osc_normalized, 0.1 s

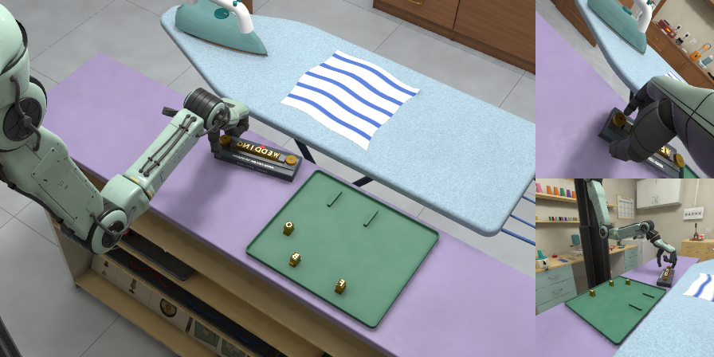R 564 282 59, 0 1 -100, 79 62 0, 36, tips 20 19 149, 19 96 150, 8 52 90, -13 48 80. Camera 43 -875 1408, 31 57 -76, 87 -49 -1

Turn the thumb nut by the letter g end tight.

[-0.072, -0.045, 0.026, 0.000, 0.000, 0.000, 0.41, 0.000, 0.000, 0.000, 0.000, 0.000, 0.000, 0.000, 0.000, 0.000, 0.000, 0.000, 0.000]
